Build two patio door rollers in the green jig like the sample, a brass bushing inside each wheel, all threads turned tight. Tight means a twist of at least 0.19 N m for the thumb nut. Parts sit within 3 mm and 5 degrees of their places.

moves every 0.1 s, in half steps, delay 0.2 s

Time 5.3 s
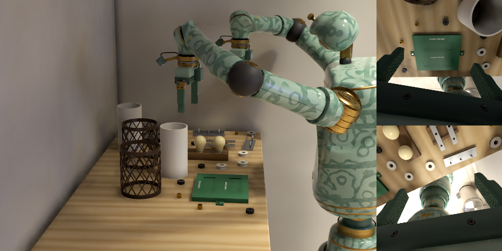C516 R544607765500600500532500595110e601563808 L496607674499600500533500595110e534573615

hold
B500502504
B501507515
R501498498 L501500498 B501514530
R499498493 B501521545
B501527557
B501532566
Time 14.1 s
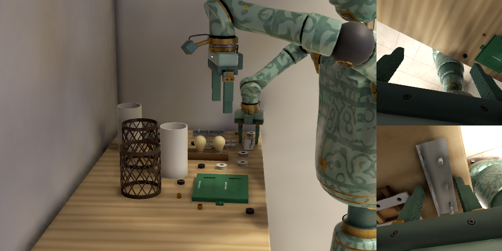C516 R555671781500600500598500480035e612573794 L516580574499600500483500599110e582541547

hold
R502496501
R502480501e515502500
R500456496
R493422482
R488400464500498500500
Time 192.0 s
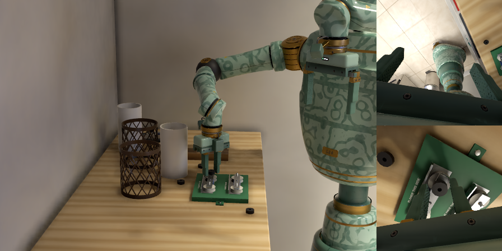C516 R515663679500600500569500573034e514592750 L578580570499600500436500577110e648541579

R500500500500376500500
R500498500501376498500
R502498501501378498500
R500498500500378500500
R500500500500384500500
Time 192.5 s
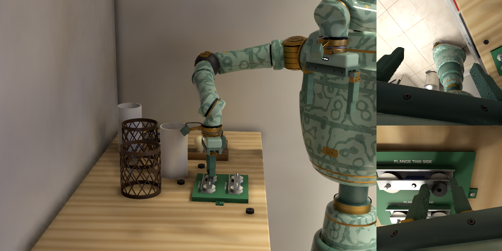C516 R515663680500600500455500589034e513586749 L578580570499600500436500577110e648541579

R502498501500424500500
hold
hold
R500500500
R500500500500508500483
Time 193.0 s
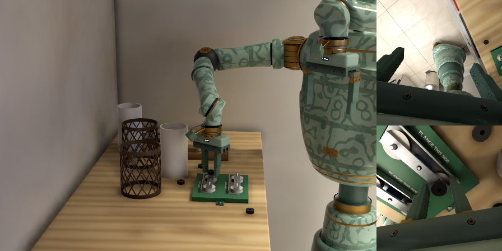C516 R515663680500600500421500561034e513583748 L578580570499600500436500577110e648541579

R500500500500550500500
R500500500500594500500
R502500501500618500500
R502502501500624500500
R502502501500624500500
R500502500500624500504
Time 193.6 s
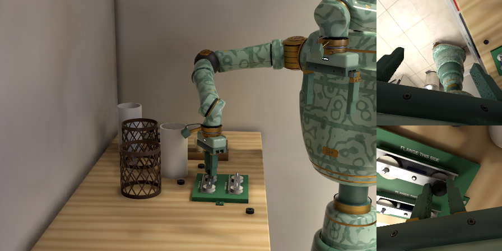C516 R515663679500600500476500597024e513587749 L578580570499600500436500577110e648541579

R500502500500622500500
R500502500500622500500
R502502501500624500500e508530506
R500502500500624500500
R500502500500624500500
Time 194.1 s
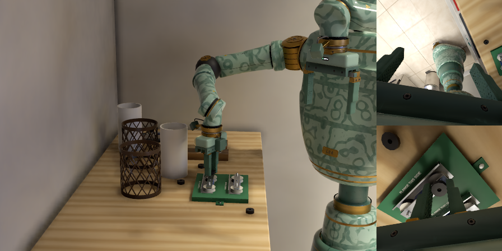C516 R515663679500600500583500556024e515593750 L578580570499600500436500577110e649541579

R500502500499624502500
R502502501500624500500
R502502501500624500500
R502502501500624500500
R502502501500624500500
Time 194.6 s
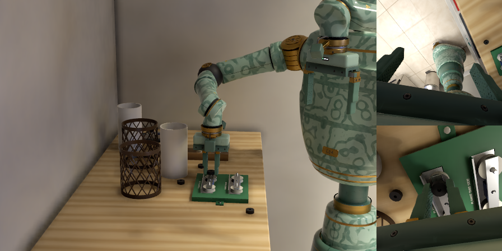C516 R515663679500600500592500460024e517600752 L578580570499600500436500577110e649541579

R500502500500622500500
R500502500502616501500
R499502502502574501500
R499502502500522500510
R499502502500456500500
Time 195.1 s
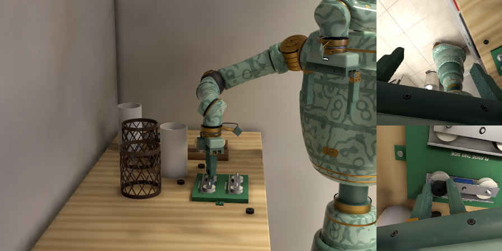C516 R515663679500600500510500401024e519606752 L578580570499600500436500577110e649541579

R502500501500406500500
R500496500500380500500
R500496500500376500500
R500496500500376500500e493480497
R502498501500376500500
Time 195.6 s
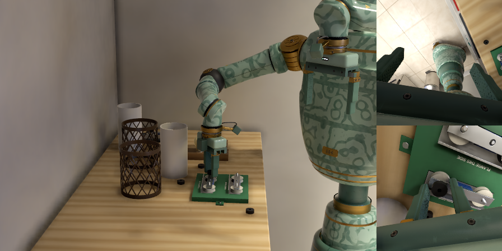C516 R515663679500600500574500433034e517601752 L578580570499600500436500577110e649541579

R502498501500376500500
R500498500500376500500
R500498500500378500500
R500500500501378498500
R502500501501376498500
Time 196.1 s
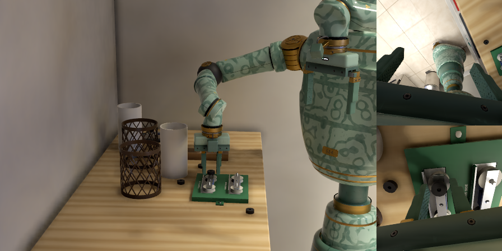C516 R515663679500600500597500526034e515595751 L578580570499600500436500577110e649541579

R500498500500376500500
R500498500500378500500
R500498500500376500500
R502498501500376500500
R502498501500376500500
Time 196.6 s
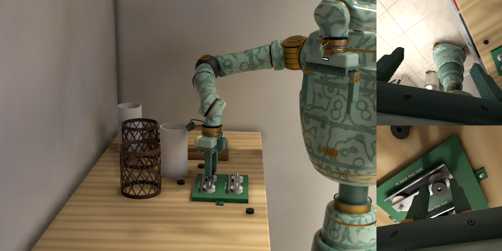C516 R515663679500600500520500598034e514589749 L578580570499600500436500577110e649541579

R502500501501378498500
R500500500503386499500
R500500500500426500500
R500498500500470500500
hold
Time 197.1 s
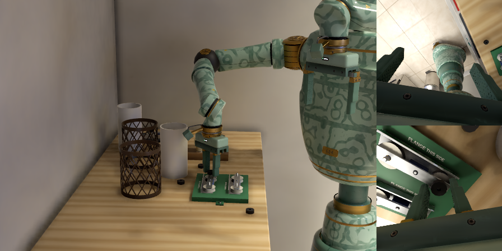C516 R515663679500600500422500563034e513584747 L578580570499600500436500577110e649541579

hold
R500500500500550500484
R502500501500600500500
R501502503499624502500
R501502503499624502500
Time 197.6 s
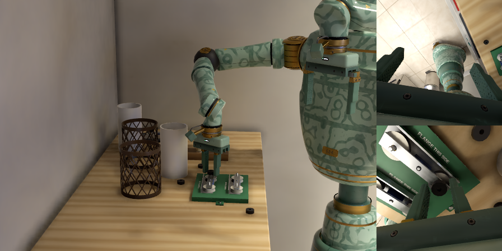C516 R515663679500600500446500584024e513585748 L578580570499600500436500577110e649541579

R501502503500624500493
R502502501500624500504
R500502500500622500500
R500502500500622500500
R500502500500624500500
